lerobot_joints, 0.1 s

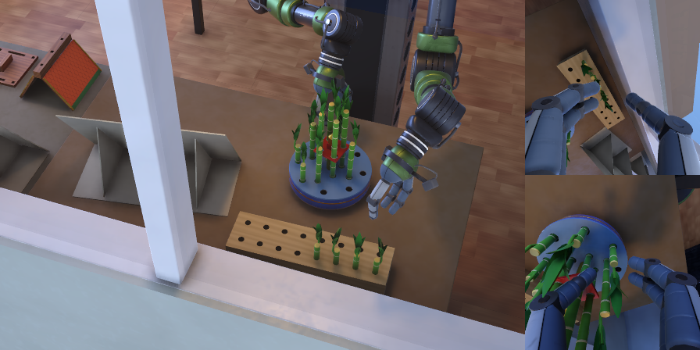R joints -57 -11 123 -36 -91 -106, 325 45 165, 6 19 -98, -94 35 1, 41, tips 0 -29 146, 12 28 147, -12 28 147. L joints 13 27 99 33 -75 149, 698 277 324, 30 -14 -94, 86 -40 33, 34, tips 0 26 145, 12 -24 146, -12 -25 147. Torso joints 682. Base. Camera 1700 464 1602, -59 -27 -76, -39 92 -2
{"right_j1.pos": -56.6, "right_j2.pos": -10.9, "right_j3.pos": 123.5, "right_j4.pos": -35.8, "right_j5.pos": -91.2, "right_j6.pos": -106.4, "right_grip.pos": 32, "right_thumb_x.pos": 0.0, "right_thumb_y.pos": -29.5, "right_thumb_z.pos": 145.6, "right_index_x.pos": 11.5, "right_index_y.pos": 28.5, "right_index_z.pos": 146.5, "right_middle_x.pos": -11.5, "right_middle_y.pos": 27.9, "right_middle_z.pos": 146.9, "left_j1.pos": 13.2, "left_j2.pos": 26.6, "left_j3.pos": 99.0, "left_j4.pos": 33.2, "left_j5.pos": -75.3, "left_j6.pos": 148.6, "left_grip.pos": 27, "left_thumb_x.pos": 0.0, "left_thumb_y.pos": 26.0, "left_thumb_z.pos": 145.5, "left_index_x.pos": 11.5, "left_index_y.pos": -24.5, "left_index_z.pos": 146.2, "left_middle_x.pos": -11.5, "left_middle_y.pos": -25.1, "left_middle_z.pos": 146.5, "t1.pos": 681.7, "forward.pos": 0.0, "left.pos": 0.0, "turn_left.pos": 0.0}

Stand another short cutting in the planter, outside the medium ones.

{"right_j1.pos": -57.7, "right_j2.pos": -10.3, "right_j3.pos": 127.8, "right_j4.pos": -36.9, "right_j5.pos": -96.2, "right_j6.pos": -108.5, "right_grip.pos": 33, "right_thumb_x.pos": 0.0, "right_thumb_y.pos": -30.0, "right_thumb_z.pos": 145.5, "right_index_x.pos": 11.5, "right_index_y.pos": 29.0, "right_index_z.pos": 146.5, "right_middle_x.pos": -11.5, "right_middle_y.pos": 28.1, "right_middle_z.pos": 146.9, "left_j1.pos": 14.9, "left_j2.pos": 31.7, "left_j3.pos": 85.0, "left_j4.pos": 35.6, "left_j5.pos": -80.1, "left_j6.pos": 145.0, "left_grip.pos": 27, "left_thumb_x.pos": 0.0, "left_thumb_y.pos": 26.1, "left_thumb_z.pos": 145.4, "left_index_x.pos": 11.5, "left_index_y.pos": -24.6, "left_index_z.pos": 146.1, "left_middle_x.pos": -11.5, "left_middle_y.pos": -25.2, "left_middle_z.pos": 146.5, "t1.pos": 681.7, "forward.pos": 0.1, "left.pos": 0.0, "turn_left.pos": 0.0}
